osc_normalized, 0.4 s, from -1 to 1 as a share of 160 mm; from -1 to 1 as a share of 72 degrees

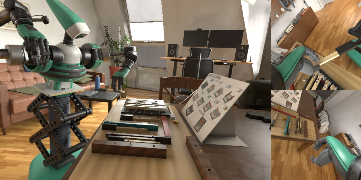R 418 -383 304, 1 0 -100, 100 -1 1, 28, tips 15 25 124, 24 68 125, 7 68 125, -10 40 66, -22 39 59. L 444 63 138, 0 -2 -100, 1 100 -2, 11, tips 15 -32 124, 24 -58 126, 6 -59 125, -10 -43 56, -22 -42 51. Base. Camera 1084 -758 352, -52 83 -20, 84 54 5

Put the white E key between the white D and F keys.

[0.175, 0.368, -0.071, 0.001, 0.118, 0.000, 0.43, 0.000, 0.000, 0.000, 0.000, 0.000, 0.000, 0.000, 0.000, 0.000, 0.000, 0.000, 0.000, 0.000, 0.000, 0.000, 0.120, -0.046, 0.184, -0.003, -0.002, 0.391, 1.00, 0.000, 0.000, 0.000, 0.000, 0.000, 0.000, 0.000, 0.000, 0.000, 0.000, 0.000, 0.000, 0.000, 0.000, 0.000, 0.000, 0.000, 0.000]
